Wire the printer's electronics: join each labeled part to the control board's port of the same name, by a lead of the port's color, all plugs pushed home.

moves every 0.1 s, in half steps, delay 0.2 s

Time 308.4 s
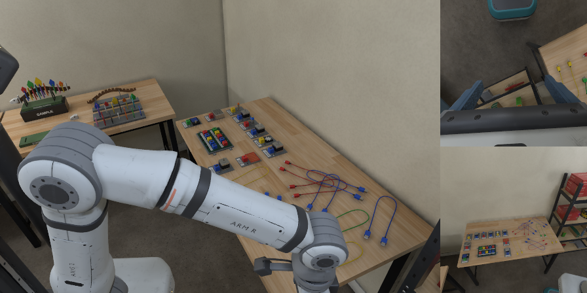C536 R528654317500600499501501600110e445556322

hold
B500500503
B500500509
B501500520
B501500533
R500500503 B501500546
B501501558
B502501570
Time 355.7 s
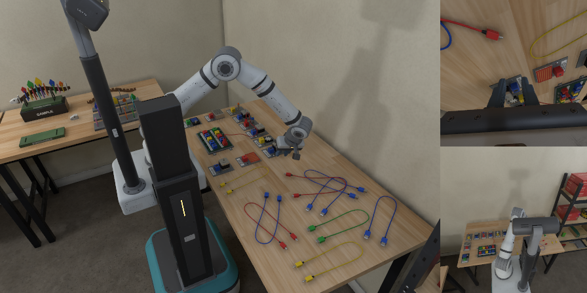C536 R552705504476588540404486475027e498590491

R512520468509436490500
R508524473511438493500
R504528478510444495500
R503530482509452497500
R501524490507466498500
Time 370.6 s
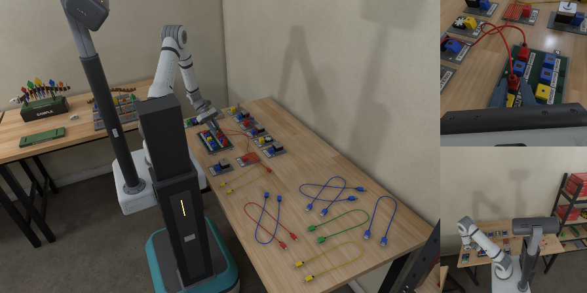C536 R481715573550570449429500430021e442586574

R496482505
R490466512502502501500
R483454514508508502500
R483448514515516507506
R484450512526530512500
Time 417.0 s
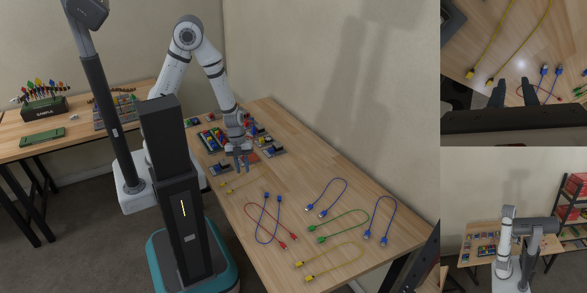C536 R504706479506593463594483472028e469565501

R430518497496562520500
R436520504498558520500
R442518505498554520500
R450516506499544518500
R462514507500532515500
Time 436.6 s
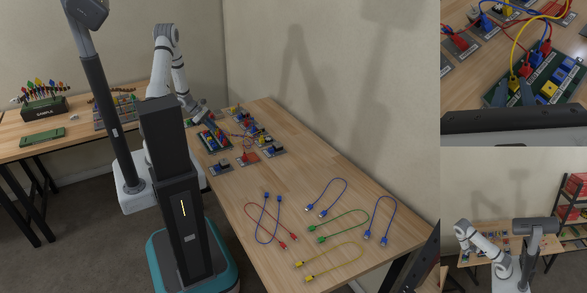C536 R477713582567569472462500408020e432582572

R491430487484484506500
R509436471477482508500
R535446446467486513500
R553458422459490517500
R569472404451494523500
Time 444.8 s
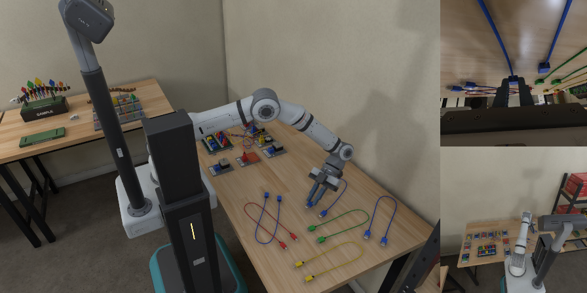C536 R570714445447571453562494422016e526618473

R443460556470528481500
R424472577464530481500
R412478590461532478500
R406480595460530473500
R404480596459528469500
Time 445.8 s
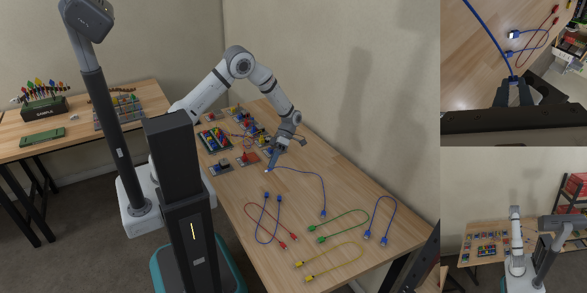C536 R531699485457562434500427431016e504589503

R415466593477514445500
R415474595482512442500
R412480597485510439500
R413488599489508438500
R413496599496508438500
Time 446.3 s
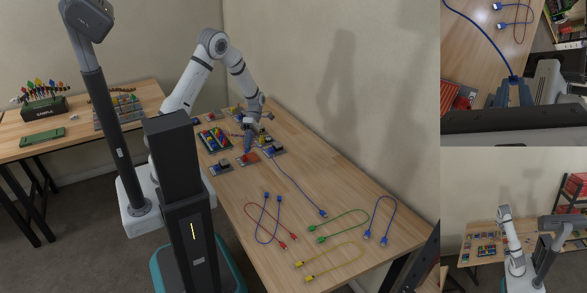C536 R511692506479564426460425447016e486579515

R413502599504508439500
R415502600510510440500
R418498598516512442500
R423496594521512446500
R433500582523512453500
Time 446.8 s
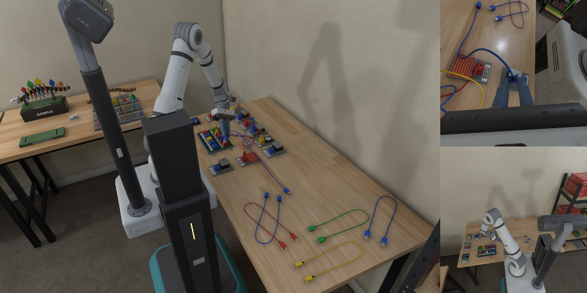C536 R487691534513568427420464452016e458574530

R444508567522512463500
R463528545513516472500
R480542523506518481500
R495544511502512488500
R499534504
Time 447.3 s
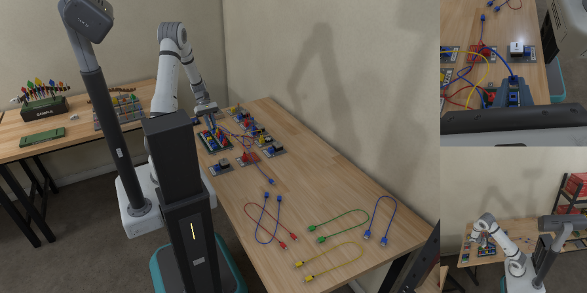C536 R475695548527570434408498460016e447576537

R500520500501502498500
hold
hold
hold
R497510510
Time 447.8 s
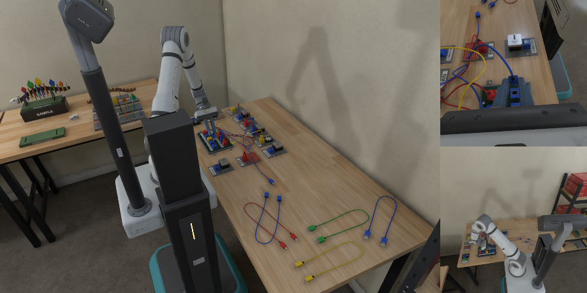C536 R475700549527570434407500463016e448580541

R497522518498498499500
R497534516
R500540508
R499536502
R499530502
R500522500
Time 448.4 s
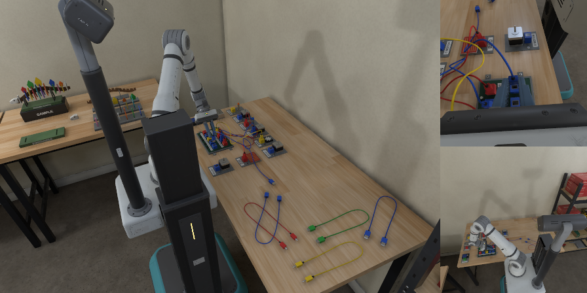C536 R475707551527569433407500462016e448586547

R500516500
R501514498
R501514498
hold
hold
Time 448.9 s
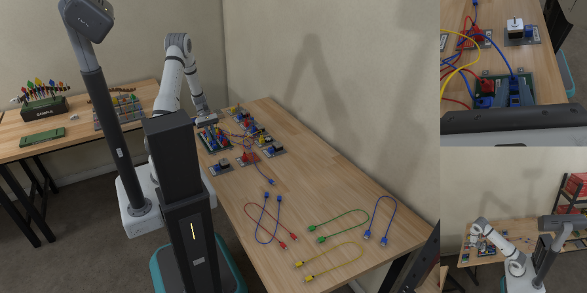C536 R475712552528569433408500462016e449589550

hold
R500514500
R500520500
R500526500
R501530498
R501526498
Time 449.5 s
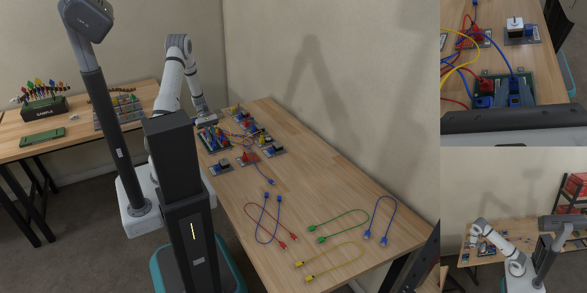C536 R474713552528568432407500462016e449591551

R501518498505500504500
hold
hold
R500516500
R500518500
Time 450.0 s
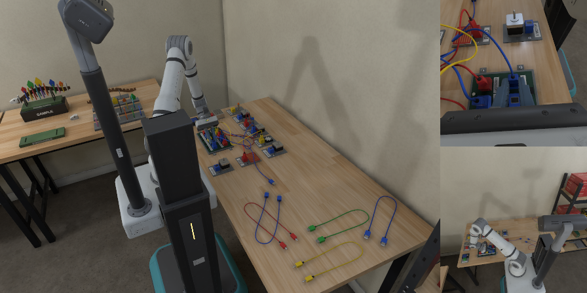C536 R474715552528569433407500462016e449592552

R500520500
hold
hold
R500510500
R500502500505500504510
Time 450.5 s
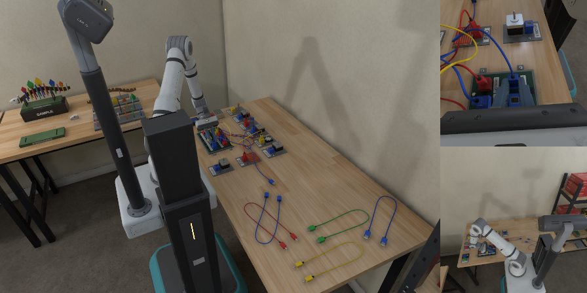C536 R474715552528568432407500462016e449592552

R500500500503500503508
hold
hold
R501494498
R506468487
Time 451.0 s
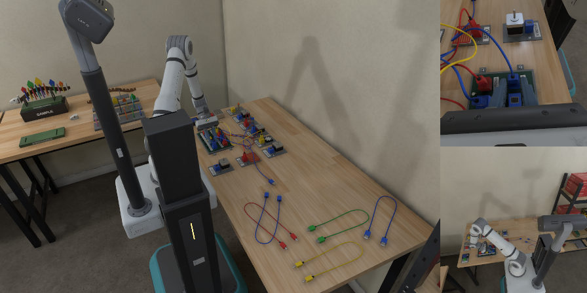C536 R474715552527569433407499462024e449591551

R509444478
R508456481
R502486492
hold
R499504502500500500486
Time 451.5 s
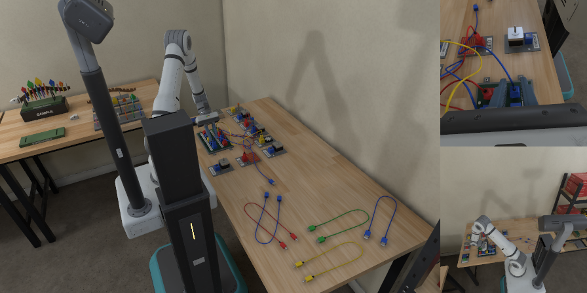C536 R476707548527570433407499462024e449585546

R500500500
hold
hold
hold
hold
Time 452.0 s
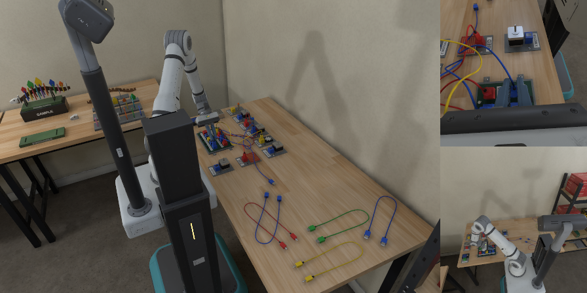C536 R476708548527570433407499462010e449585546

R500502500
R500508500
R500512500
R500516500
R500516500
R500516500
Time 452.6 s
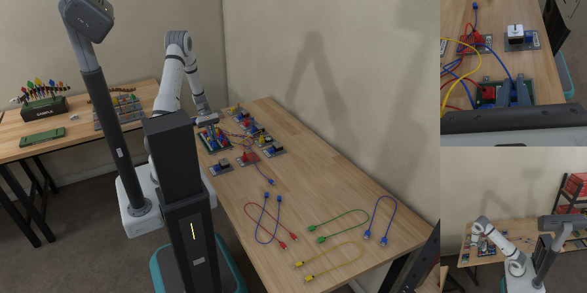C536 R476710548527570433407499462010e450586547

R500520500
hold
R500520500502500501500
hold
hold
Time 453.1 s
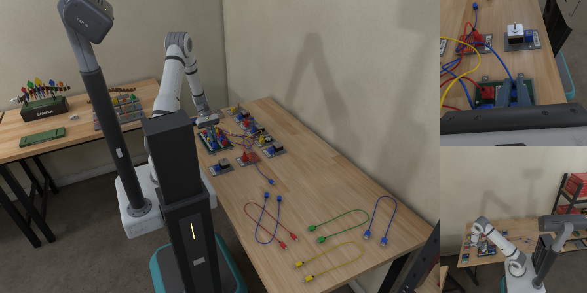C536 R476710548528568432407500462009e450587548

R498494508503500503515
R495468515
R494446519505492506500
R495436517503482509521
R502440515504466516500
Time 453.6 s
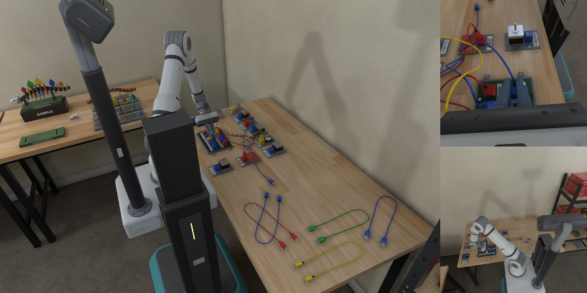C536 R475705551528570434408499460019e448583545

R511444505501454523500
R526456483496450528500
R540472464489452530500
R548488452484452531500
R550494446480452532500
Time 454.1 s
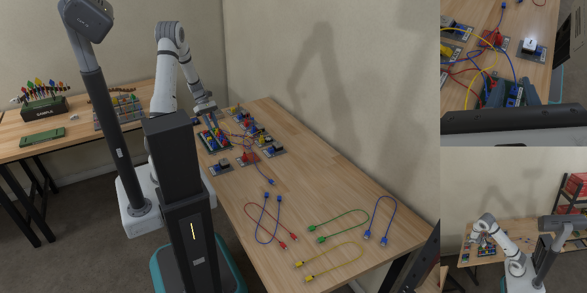C536 R479692549535575444431481430031e446572531

R549496442479452533500
R551498442479452533500
R552498440479450533500
R552498440479450533500
R552500440479452533500
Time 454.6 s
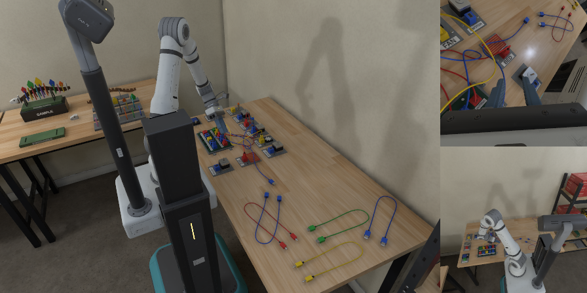C536 R492691535536576446476452416031e452567522

R552500438479452533500
R552500438481452536500
R553500437481452536500
R555500437481452534500
R555500435484450533500
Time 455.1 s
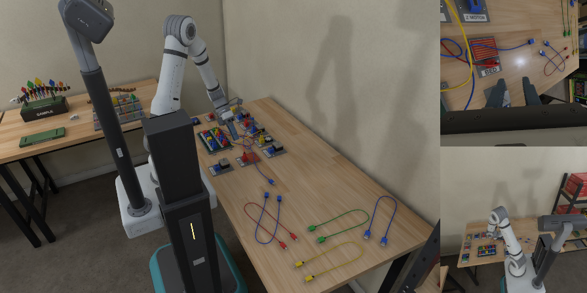C536 R506691519534578448529439426031e460564513

R555502435484450533500
R555504435484450533500
R555510437482450532500
R554514439481450534500
R552520440483450535500
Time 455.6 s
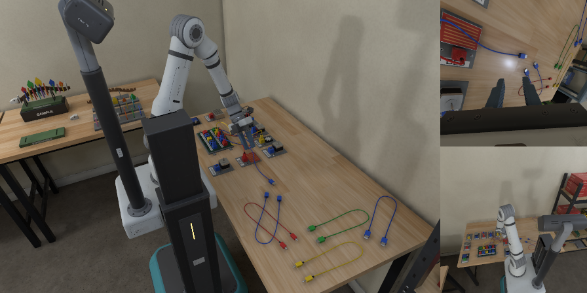C536 R520693502533581451573445458031e467563503

R551526442484450533500
R546530445484448533500
R545534449484448533500
R545534449486450531500
R542536450486450531500
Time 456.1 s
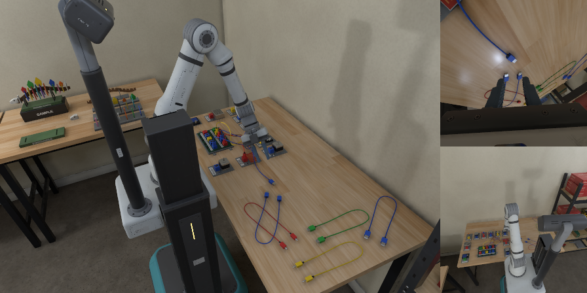C536 R533700487529583453595469504031e479567497

R535540460489450530500
R525544472489452528500
R513542485491462522500
R504534495493474517500
R500520500497486510500
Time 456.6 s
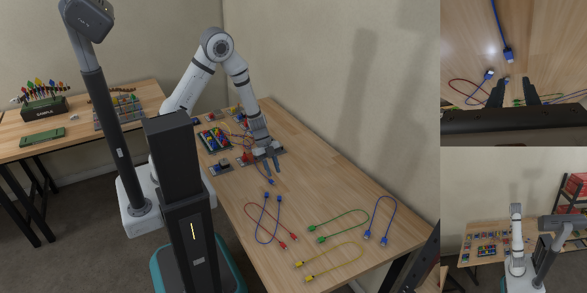C536 R540710478526586456589496545031e491574493

hold
R500500500
hold
R499502504499500498500
R491508516491498495500
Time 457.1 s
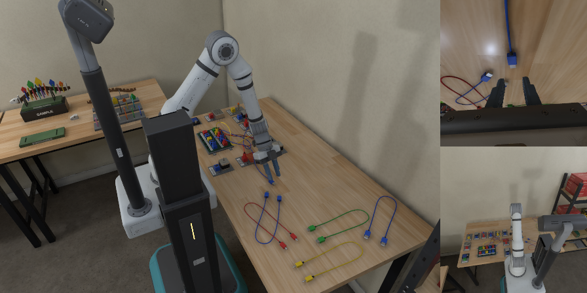C536 R540713478525586456586500551031e494576494

R482516530484498491500
R481528534480498490500
R486536525481500488500
R494534513488500492500
R499526504495500496500
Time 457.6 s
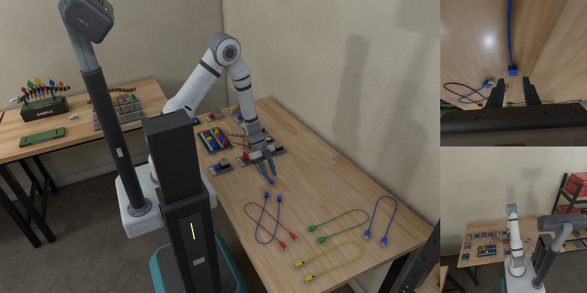C536 R537717483531579447586500552031e495580502

R501514498
hold
hold
R498498499500500500469
hold
R500500500
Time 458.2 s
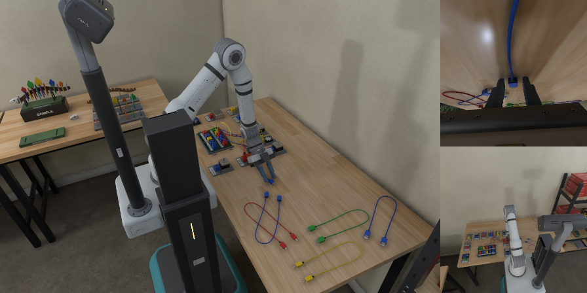C536 R537722484533576444586500551031e499587508

hold
hold
hold
hold
hold
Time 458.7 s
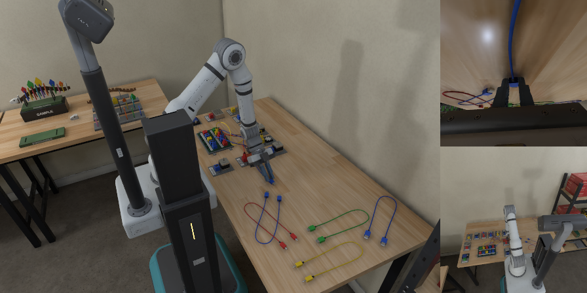C536 R537722484533576444586500551016e499587508

R500482500
R500464500505500497500
R500452506525504493500
R504448516547508491500
R507448531559508491500
R510452549563506492500
